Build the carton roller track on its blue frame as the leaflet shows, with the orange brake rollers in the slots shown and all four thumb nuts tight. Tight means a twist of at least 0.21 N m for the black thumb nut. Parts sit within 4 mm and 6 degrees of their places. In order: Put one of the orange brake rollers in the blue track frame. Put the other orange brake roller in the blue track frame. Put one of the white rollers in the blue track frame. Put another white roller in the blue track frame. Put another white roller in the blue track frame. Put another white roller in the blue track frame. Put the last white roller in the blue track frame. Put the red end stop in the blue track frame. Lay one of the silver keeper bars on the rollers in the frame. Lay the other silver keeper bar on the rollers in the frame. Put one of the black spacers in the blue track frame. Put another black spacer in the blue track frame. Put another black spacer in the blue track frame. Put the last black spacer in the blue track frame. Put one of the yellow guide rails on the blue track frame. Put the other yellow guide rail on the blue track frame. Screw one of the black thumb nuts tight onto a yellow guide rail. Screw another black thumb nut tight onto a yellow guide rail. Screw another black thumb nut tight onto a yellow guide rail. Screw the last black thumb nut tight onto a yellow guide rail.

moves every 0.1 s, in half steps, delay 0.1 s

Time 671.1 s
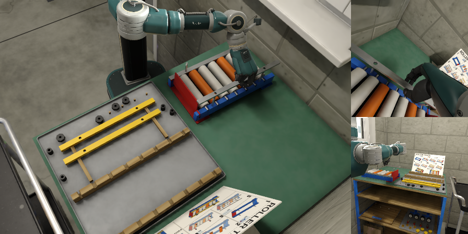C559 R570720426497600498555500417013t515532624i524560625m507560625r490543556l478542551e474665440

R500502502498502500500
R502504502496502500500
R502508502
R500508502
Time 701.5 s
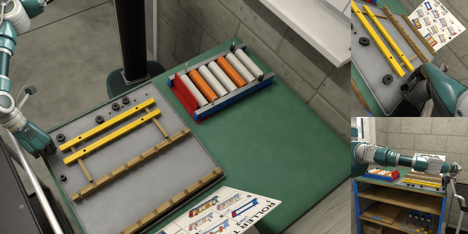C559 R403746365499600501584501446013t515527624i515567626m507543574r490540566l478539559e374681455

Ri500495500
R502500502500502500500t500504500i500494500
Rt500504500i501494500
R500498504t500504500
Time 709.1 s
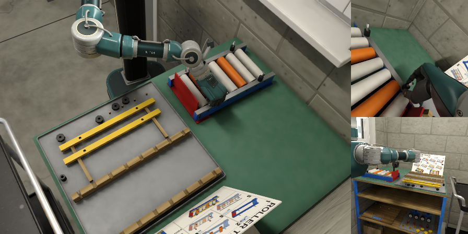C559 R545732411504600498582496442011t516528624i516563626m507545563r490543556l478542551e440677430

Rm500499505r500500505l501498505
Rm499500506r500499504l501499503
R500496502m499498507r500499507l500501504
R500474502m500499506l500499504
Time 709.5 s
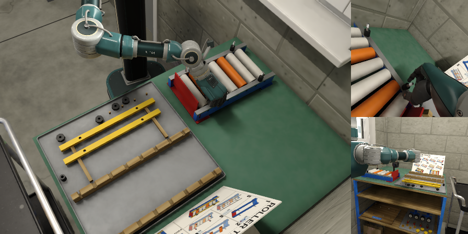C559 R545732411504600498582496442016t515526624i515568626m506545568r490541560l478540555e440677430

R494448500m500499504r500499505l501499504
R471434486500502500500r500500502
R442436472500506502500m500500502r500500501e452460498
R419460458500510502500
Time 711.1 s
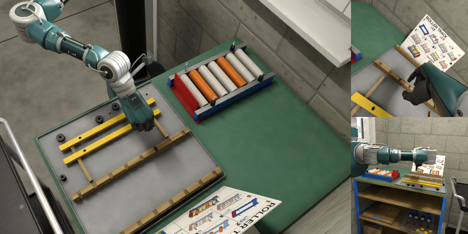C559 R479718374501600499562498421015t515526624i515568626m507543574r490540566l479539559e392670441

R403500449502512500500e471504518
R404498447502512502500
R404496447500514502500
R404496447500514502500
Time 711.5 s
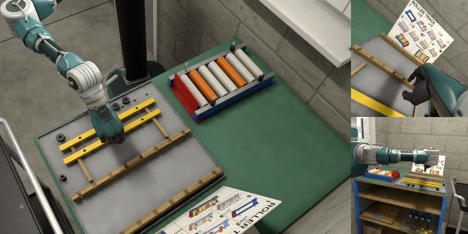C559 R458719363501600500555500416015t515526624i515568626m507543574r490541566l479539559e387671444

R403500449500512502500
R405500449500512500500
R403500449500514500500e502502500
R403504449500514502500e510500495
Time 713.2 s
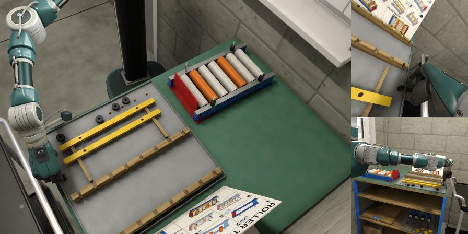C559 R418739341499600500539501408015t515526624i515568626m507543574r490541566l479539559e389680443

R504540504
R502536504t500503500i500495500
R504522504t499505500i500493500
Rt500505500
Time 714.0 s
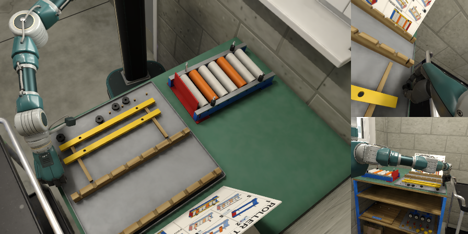C559 R419746341500600500538500407005t515532625i516560626m506543574r490541566l479539559e390683443

Rt500507498i501490497m500500498r500500498l500500499
Rt501509497i502488496m500500497r500500497l500500497
Rt501511496m500500497l501500497
Ri502489496m500500497r500500497
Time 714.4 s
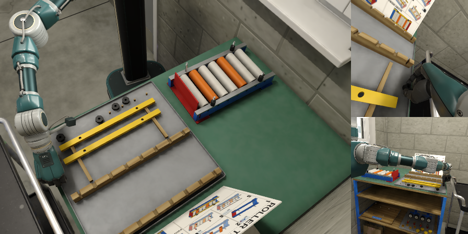C559 R419746341500600500538500407004t515532624i516558626m507543572r490540563l479539557e390683443

R502496504m500500497r500500497l501501498
Rm500500497l500500498
Rm500500497r500500497l500500498
R502496504t502511497m500500497l500500498
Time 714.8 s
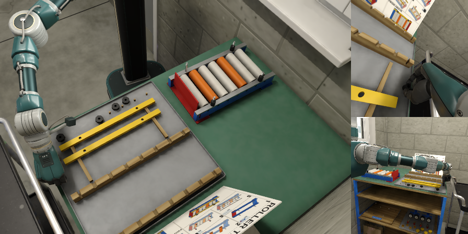C559 R419746341500600500538500407004t515531624i516558625m507544568r490540560l479539554e390683443

hold
Rm500500497r500501497l500501498
R502484504
R502460504
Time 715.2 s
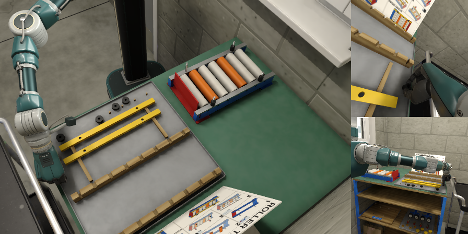C559 R419744341500600500538500407005t515531624i516558625m507544565r490541557l479540552e390683443

R500430504m500501498r500501499l500501499e496470498
R500404504e494462502
R509394513e490458503
R522398526r499501499l500501500
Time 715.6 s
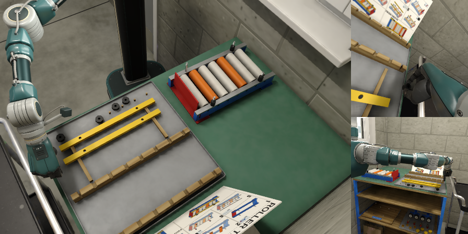C559 R419727342500600500538500407005t515531624i516558625m507545563r490542557l478541551e387675444

R537420545500494500500
R557456564500484500500
R569484577500478500500
R574496582502480500500
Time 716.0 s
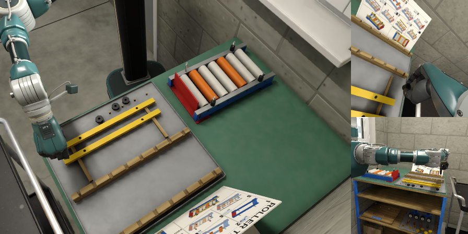C559 R430716353500600499546499411005t515531624i516558625m507545563r490542556l478542551e380671449

R576498584502480500500
R578498586500480500500e485498513
R578500586500482500500e487496511
R578500584502482500500e494498506
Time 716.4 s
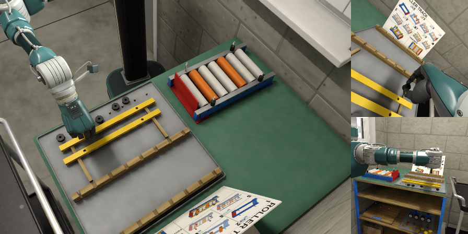C559 R447716371499600499558500418005t515531624i516558625m507545563r490542556l478542551e377671452

R576500584502480500500e500500500
R576500584502480498500e502500498
R576500584500482500500e506500494
R576498584500482500500e511498491
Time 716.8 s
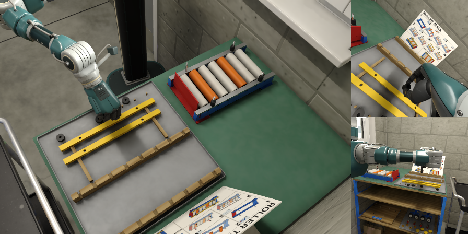C559 R465717390499600499570500428005t515531624i516558625m507545563r490542556l478542551e377671452

R576498584502482500500e517500485
R576498584502480500500e523496482
R578500584500480500500
R578498582500482498500
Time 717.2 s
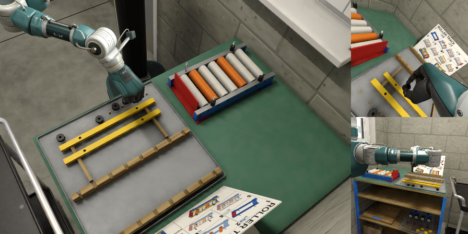C559 R479716405499600500578500437005t515531624i516558625m507545563r490542556l478542551e382670448

R576500584502482500500
R574500584500480500500
R576500584500480500500e552496470
R576500584500482500500e560492468
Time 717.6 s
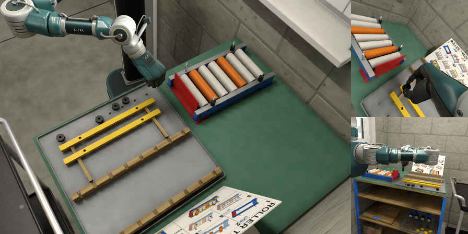C559 R497716424499600500587500450005t515531624i516558625m507545563r490543556l478542551e392670441

R576498584500482500500e566494469
R576500584500482498500e572498471
R574500580500480498500e572494475
R571500575500478500500e574496477
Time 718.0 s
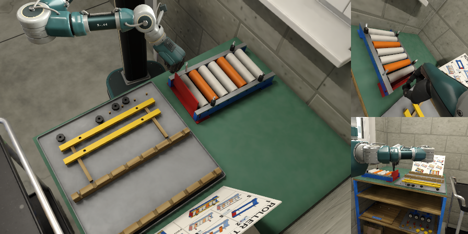C559 R514717441500600500593500463005t515531624i516558625m507545563r490543556l478542551e407668434

R559504567502482500500e567500483
R545510549e549508488
R526512532e532506494
R511506515e510506497
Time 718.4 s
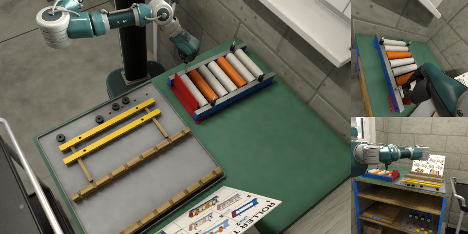C559 R522718450500600501595500469005t515531624i516558625m507545563r490543556l478542551e419669431

hold
hold
hold
hold
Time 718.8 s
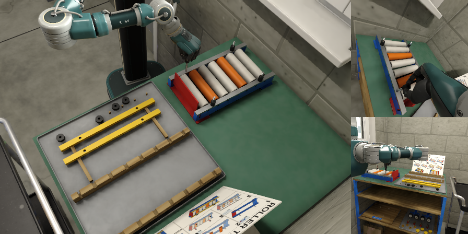C559 R522718450500600501595500468005t515531624i516558625m507545563r490543556l478542551e419669431

hold
R502500502
hold
R502502502
hold
R500500502t502512497i501490497
R500500502498500500500
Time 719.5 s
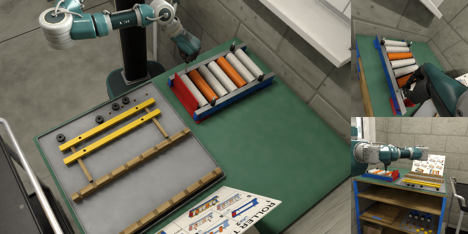C559 R522719449500600501595500468005t516532624i516558626m507545563r490543556l478542551e419669431

R500502504496500498500
R498504506494500496500
R498506504
R500508502
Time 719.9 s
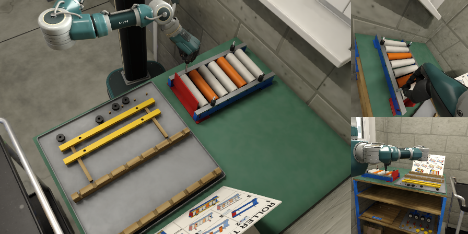C559 R521720450502600498595497469005t516532624i516559626m507545563r490543556l478542551e418670431

R502508502
R502508504
R502508504
R502506502
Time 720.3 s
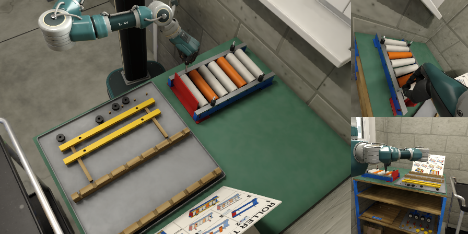C559 R521721450502600498595497469004t516532624i516559626m507545563r490543556l478542551e418671431

R502504502
hold
hold
hold
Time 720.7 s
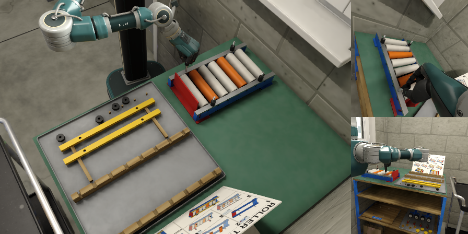C559 R522722450502600498595497469005t516532624i516559626m507545563r490543556l478542551e418672431

R500512502t501510498i502488496
R500526502
R502534502
R502534502
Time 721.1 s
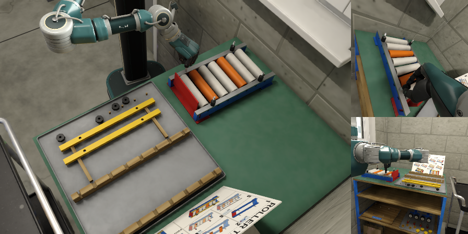C559 R522728450502600498595497469005t516532625i516559626m507545563r490543556l478542551e418675431

R502532502
R500528502t500507498i501492498
R502516504t500503499i500497499
R502504502500502500500t500499500i500501500
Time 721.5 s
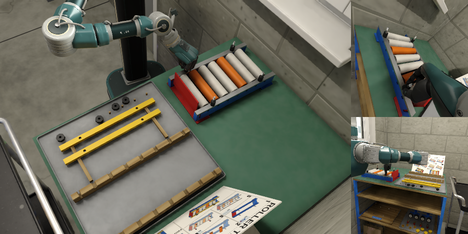C559 R522732450502600498595497469006t516531625i516559626m507545563r490543556l478542551e418678432

Rt500499500i500501500
R500500502500498500500t500498500i500502500
Rt500498500i500502500
Rt500495500i499507500m500500502r500499501l500499501
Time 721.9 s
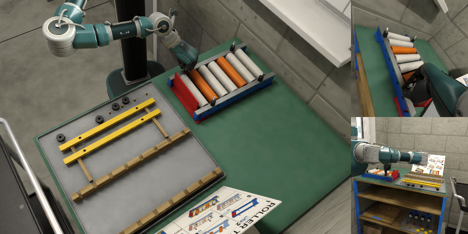C559 R522732450502600498595497469009t516529625i516561626m507545563r490543556l478542551e418678432

Ri499507500m500499505r501497503l500500503
Rt499498500m500499504r500498506l500499504
Rm500499507l501497504
R502494504r500500503l501498505
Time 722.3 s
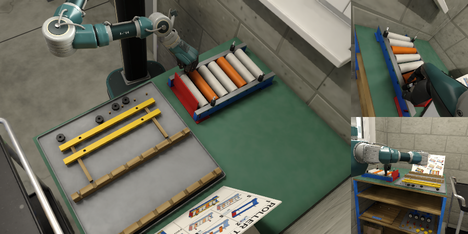C559 R522732450502600498595497469015t515525625i515568626m507543568r490540561l478540555e418678432

R500472502m499500505r500500502
R496450498r500500502e490462499
R479436480500504500500m500500502r500500502l501500502e470456504
R461438461500510500500r500500502
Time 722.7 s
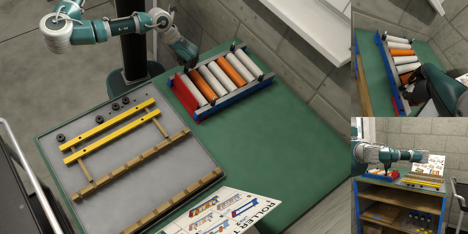C559 R520724448502600498595497468015t515526625i515568626m506543573r490540564l479539559e416672432

R442460440500518500500r500500502
R433484429500522502500
R428498421502524502500
R426500418502524500500e425498533
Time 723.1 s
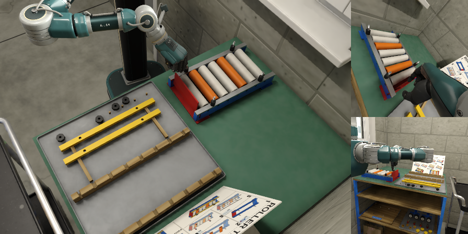C559 R506718433502600498589498454015t515526625i515568626m507543574r490540566l479539560e400670437

R426500420500522500500
R426498420500522502500
R426500420502522502500
R426500420500522500500
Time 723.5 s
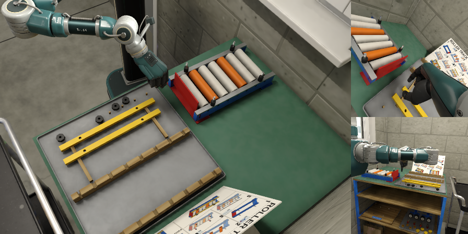C559 R487719413501600500579499439015t515526625i515568626m507543574r490540566l479539560e387670444

R426498420500522500500
R426498420500524502500
R426500418500524502500
R428502421500522500500
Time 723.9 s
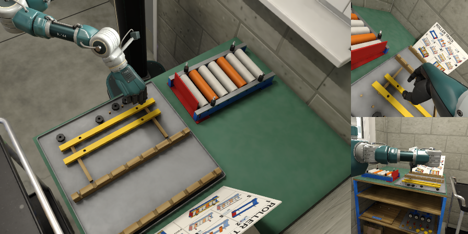C559 R471719396500600500567500426015t515526625i515568626m507543574r490540566l479539560e380671449

R429504425500524500500
R435516431500524502500
R452548448500516502500e496504502
R470578468e500508500
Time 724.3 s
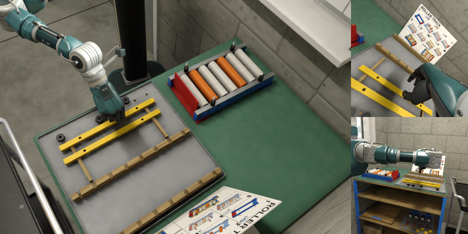C559 R459724383500600501557501418015t515526625i515568626m507543574r490540566l479539560e377672451

R487576485
R496560498
R502532504
R502510504
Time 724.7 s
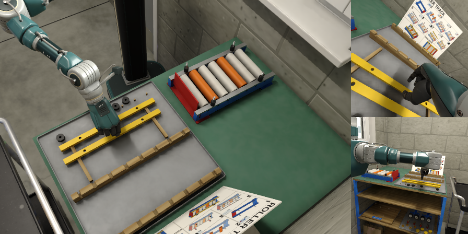C559 R457737381500600501557501418015t515526625i515568626m507543574r490540566l479539560e378675451

hold
hold
R502516500500502500500
R502532500
R502540502
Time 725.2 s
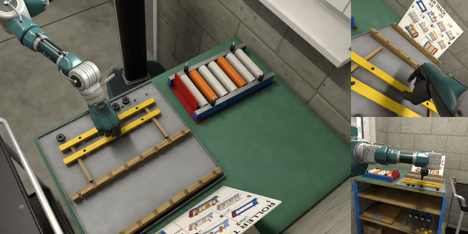C559 R457740381500600501556501417015t515526625i515568626m507543574r490540566l479539560e378676451

R500534502t500504500i500495500
R500520502t500506500i501492500
R500506502t500506500
R502500502498502500500t500506499i501495499
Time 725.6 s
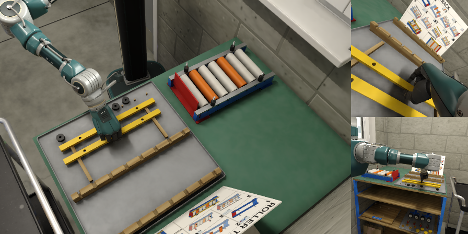C559 R457745381500600501556500417008t515530625i515563626m507543574r490540566l479539560e379678450

Ri501494498
R502500504500502500500t501511497i502488496m500500498r500501498l500500498
Rt502516495i503482494m500500497r500500497l500500497
Rt502517494m500500497l501500497
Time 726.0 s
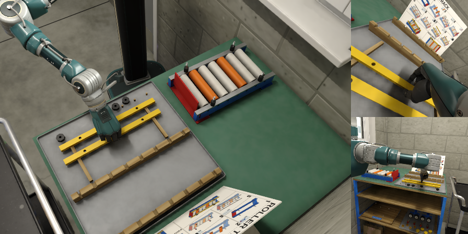C559 R457745381500600500555500417006t515531625i516561626m507543573r490540565l479539559e379678450

Rt502518494i503482493m500500497r500500497l501500497
R502494502m500500497r500500497
R502472502m500500497l500500498
R502442502m500500497r500500497l500500498
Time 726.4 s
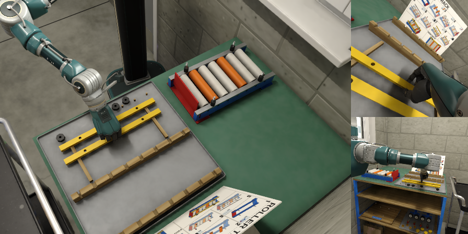C559 R457744381500600500555500417006t515531624i518561626m507543569r490540561l479539555e379677450

R500412504
R504394506m500500497r500501497l500501498
R527396514e507470492
R556416524e525470482
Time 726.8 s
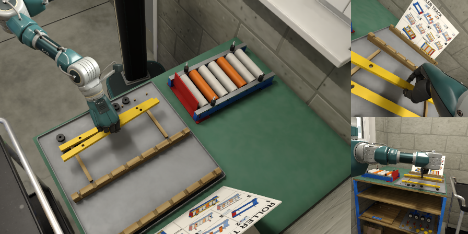C559 R458726381500600500555500416006t515531624i518561626m507543566r490540558l479540553e378672451

R584452536t503518494m500501498r500501499l500501498
R599482543
R605494546
R607498548m500501499r499501499l500501499
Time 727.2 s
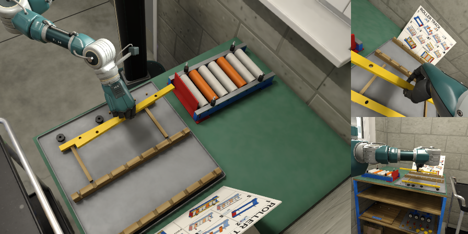C559 R476717388500600500555500417006t515531624i518561626m507544563r490541557l478541551e388669443

R607498548500502500500e573494461
R607498548e579490464
R607498546e587492466
R607498546
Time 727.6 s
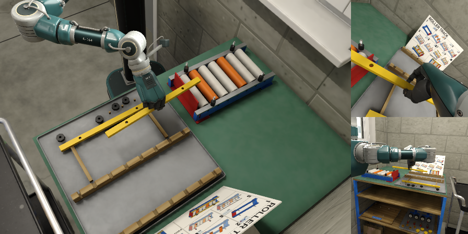C559 R499717398500600500554500416006t515531624i518561626m507545563r490542556l478542551e405668435

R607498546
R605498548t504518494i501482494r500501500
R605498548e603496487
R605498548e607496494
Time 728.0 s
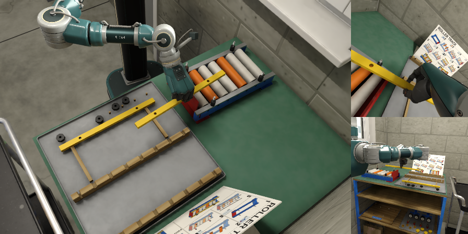C559 R524717408500600500554500416006t517532624i516561626m507545563r490543556l478542551e426668430

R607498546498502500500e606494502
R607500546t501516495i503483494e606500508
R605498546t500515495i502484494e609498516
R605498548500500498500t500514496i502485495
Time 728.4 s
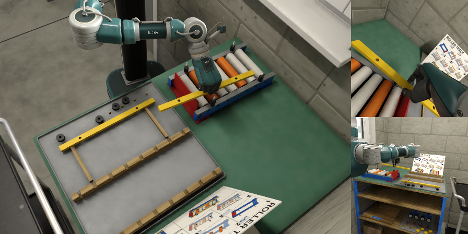C559 R544717416500600500554500416006t518532624i516561626m507545563r490543556l478542551e450666432

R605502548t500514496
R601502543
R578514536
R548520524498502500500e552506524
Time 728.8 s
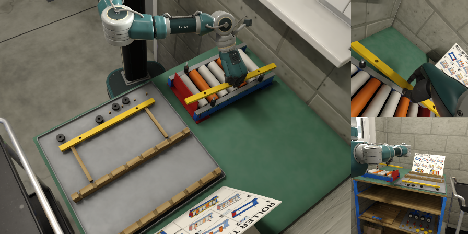C559 R566718424500600500554500416007t518531624i515561626m507545563r490543556l478542551e470669438

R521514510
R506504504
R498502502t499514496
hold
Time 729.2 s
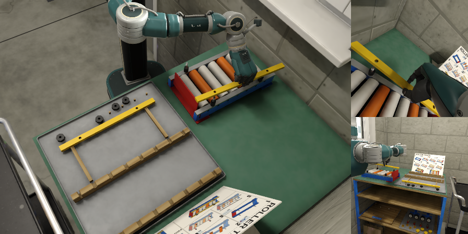C559 R570721426500600499553499415007t518531624i515561626m507545563r490543556l478542551e473669440

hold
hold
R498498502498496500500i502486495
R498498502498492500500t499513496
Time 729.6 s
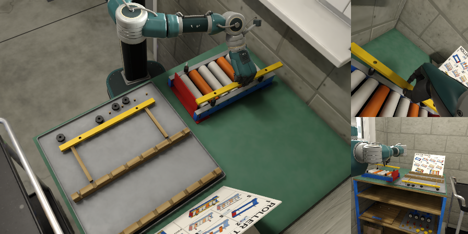C559 R570721426500600499554499416007t517531624i515561626m507545563r490543556l478542551e472669439

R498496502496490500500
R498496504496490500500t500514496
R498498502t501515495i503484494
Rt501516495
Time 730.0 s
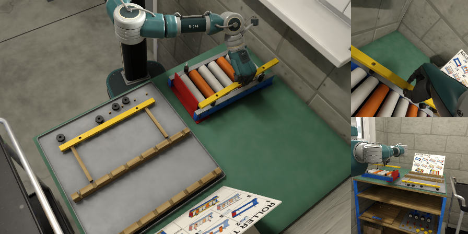C559 R570720426500600497559497419007t515531624i515561626m507545563r490543556l478542551e471669439

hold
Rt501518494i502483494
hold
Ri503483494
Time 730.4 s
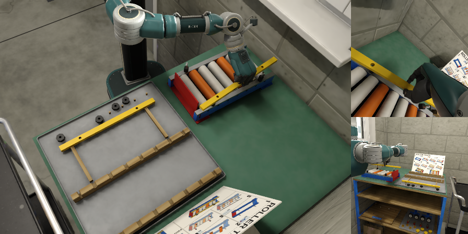C559 R570721426500600497559497419007t515531624i515561626m507545563r490543556l478542551e471669439

R498498504
hold
hold
hold
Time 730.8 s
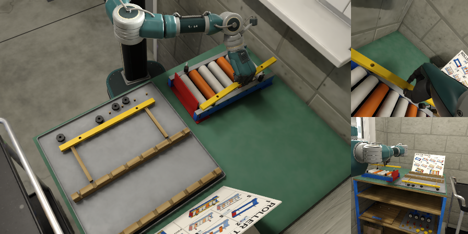C559 R569721426500600497559497419007t515531624i516561626m507545563r490543556l478542551e471669438

R500500502500508500500
R502502502500520500500
R502506504500522500500
R502508504
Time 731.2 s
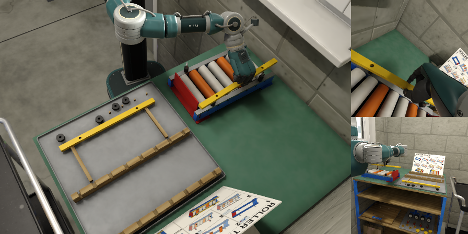C559 R569721426500600497551497414007t515531624i516561626m507545563r490543556l478542551e473669440

R500508502500504502500
R500508500
R500508502
R500506502
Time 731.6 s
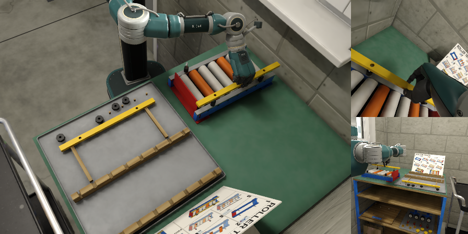C559 R570723426499600497548498412007t515531624i516561626m507545563r490543556l478542551e474670440

R500504502t503517495
hold
hold
hold
